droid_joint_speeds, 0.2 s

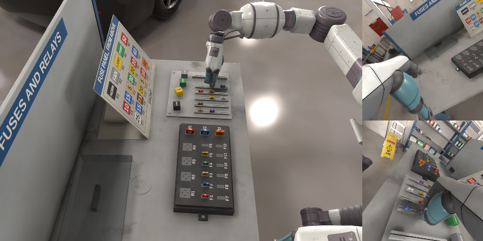R joints 125 85 -87 94 130 -76 -70, 630 -515 28, 3 9 -100, 26 96 10, 0, tips 21 48 153, 25 68 155, 9 55 83. L joints 151 70 -67 136 -84 101 -114, 501 247 288, 0 0 -100, -100 0 0, 119, tips 22 14 152, 30 -130 154, 6 -130 154. Torso joints 279. Camera 740 411 905, 1 -63 -77, -100 -4 1

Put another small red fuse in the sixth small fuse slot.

[0.01, 0.00, 0.01, 0.00, 0.00, -0.02, 0.01, 1.00, 0.000, 0.000, 0.000, 0.000, 0.000, 0.000, 0.000, 0.000, -0.007, 0.00, 0.00, 0.00, 0.00, 0.00, 0.00, 0.00, 0.00, 0.000, 0.000, 0.000, 0.000, 0.000, 0.000, 0.000, 0.000, 0.000, 0.000]
